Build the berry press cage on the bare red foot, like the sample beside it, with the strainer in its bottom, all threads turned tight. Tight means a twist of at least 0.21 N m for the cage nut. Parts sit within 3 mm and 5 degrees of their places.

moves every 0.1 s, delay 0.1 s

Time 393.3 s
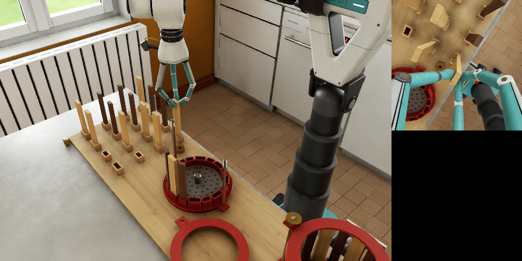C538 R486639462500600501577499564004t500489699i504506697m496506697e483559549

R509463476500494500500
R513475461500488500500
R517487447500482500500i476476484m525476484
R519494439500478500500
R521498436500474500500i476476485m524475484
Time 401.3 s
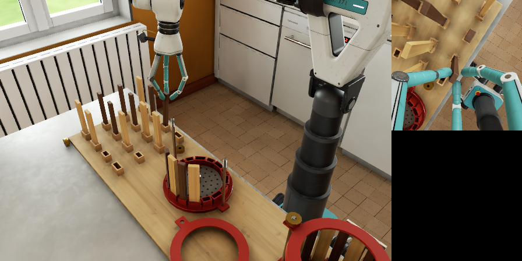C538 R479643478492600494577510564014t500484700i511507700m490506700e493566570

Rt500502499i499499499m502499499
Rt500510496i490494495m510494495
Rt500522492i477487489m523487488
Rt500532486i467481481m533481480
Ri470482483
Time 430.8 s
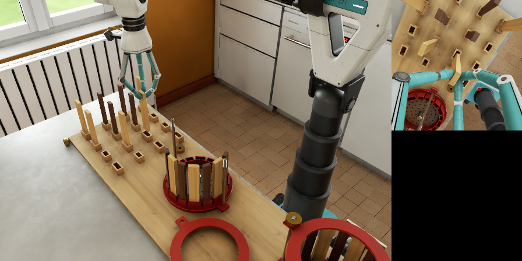C538 R464630462500600500578500562003t500488698i504505697m497505697e484552548

R545487466501514500500
R551494461501518500500e493487468
R555498459500521500500m527477483e494485464
R556499459500523500500
R556500459500524500500
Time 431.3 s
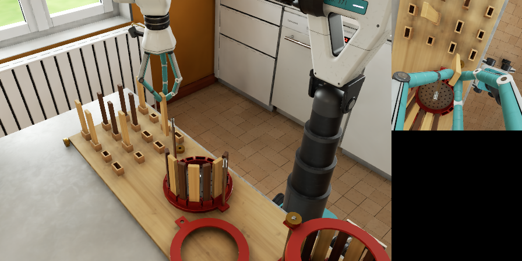C538 R481627448500600501590499544003t500488698i504505697m497505698e481548538

R556500459500525500500m526476483
R556500459499525500500
R556499459499525500500e502485451
R556499459499523500500
R555500459500521500500m530480482
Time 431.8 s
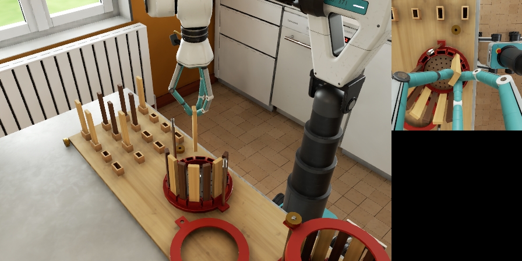C538 R503627431500600501599500511003t500488698i503505697m496504698e480541517

R551504458500517500500
R545509459500514499500
R532515464
R519518472
R508514482499502500500
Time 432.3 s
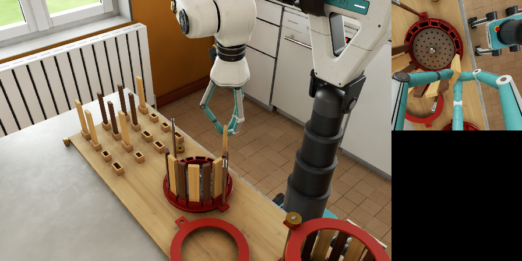C538 R521631415500600501600500491003t500488698i503505697m496505698e484538494

hold
hold
hold
hold
R501500499500499501500
R501501498500497501500
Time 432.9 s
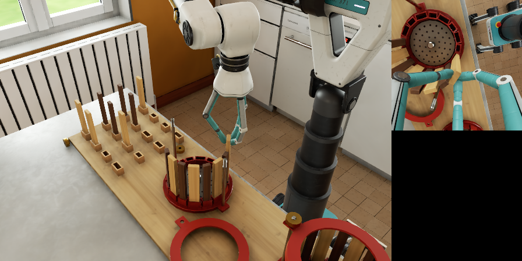C538 R522634412501600500599500489003t500488698i503505697m496505698e484540489

R502503498500496501500
R502503499
R502503499
R501503500
R502504500
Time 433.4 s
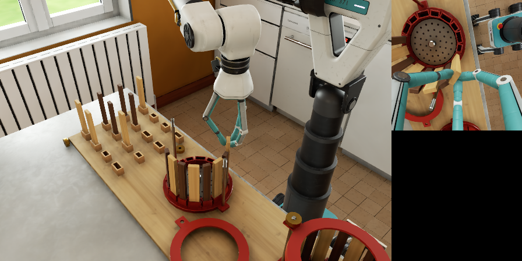C538 R522635411500600500600500493003t500488698i503505697m496505698e484540488

R502505500
R502506500e500501500
R502506500
R502506499
R502506500
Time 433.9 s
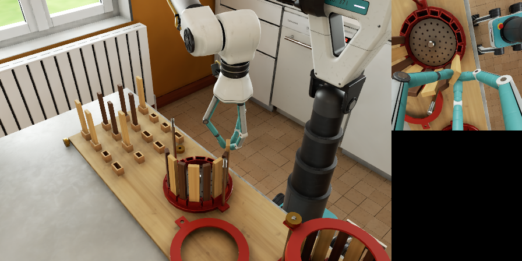C538 R522638411500600500600500493003t500488698i503505697m496505698e484541487

R501507500
R501506500
R501504500
hold
R502499500
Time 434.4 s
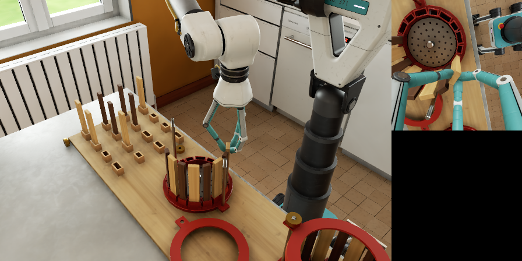C538 R522640411500600500600500493003t500488698i503505697m496505698e484542487

hold
hold
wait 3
R501499499t500516494i484489492m517489491
R501498499t500501500i498499500m502499500
Rt500499500i501500500m499500500
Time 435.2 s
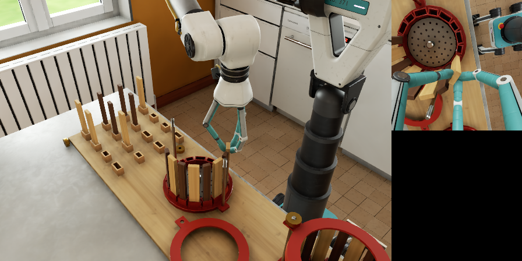C538 R522640411500600500600500493004t500488698i503505697m496505698e484542487

Rt500499500i501500500m499500500
Rt500499499i501500499m499500499
Rt500498499i502501499m498501499
R502497500t500494500i508503500m492504500
R502494500t500493501i509503501m491503501
R502483500t500496501i508502502m492502501
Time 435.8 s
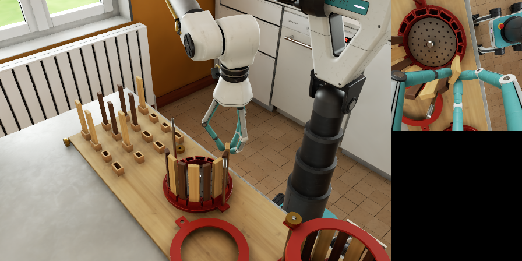C538 R521639411500600500600500493014t500483698i508508697m491507698e484541487

R500473501i506502502m495501501
R495466507t500501501
R487465514500498501500
R475475526500496501500i501500500
R464486535499493501500
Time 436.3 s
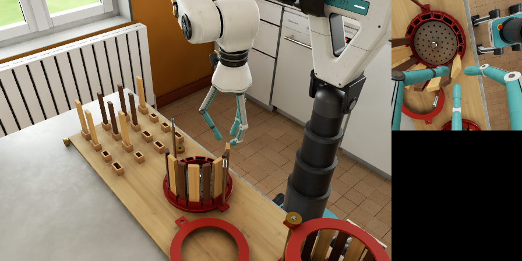C538 R520630413499600500600501494028t500479700i517511700m483510699e484537491

R456495543499491501500
R452499546499489501500e491511562
R452500547500487502500
R452501546500486502500
R452501546500485502500
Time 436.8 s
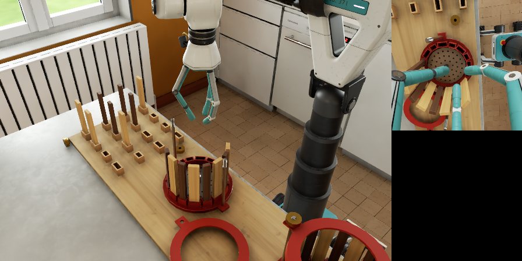C538 R502627429498600498600502506028t500479700i518511700m483510699e481540515

R452501546500485502500
R452501547500485503500e506517558
R452501547500485503500e509516557
R452501547500484503500
R452501547500484503500
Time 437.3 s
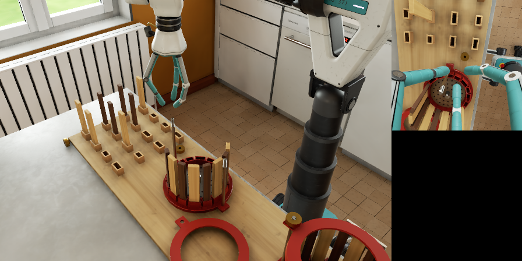C538 R482628448496600497596505527028t500479700i518511700m483510699e482547539

R452501546500485503500
R452503546500486503500
R455510545500487502500
R458517542500488502500e513517532
R466522533501490502500
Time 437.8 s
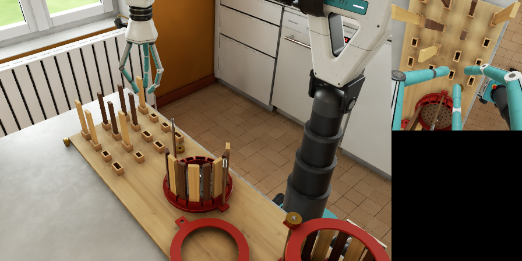C538 R462629467494600495588508547028t500479700i518511700m483510699e487555557

R476522524501491503500
R487515513
R495508506
hold
R502500500500500500500
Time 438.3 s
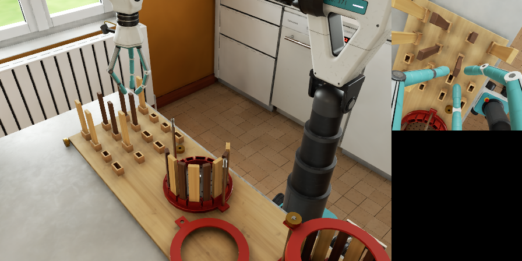C538 R451637477492600495582510556028t500479700i518511700m483510699e490559563

hold
hold
R501504500500494500500
R501509500499490500500
R503513502499490500500
R506513504t500504500i497498500m502499501
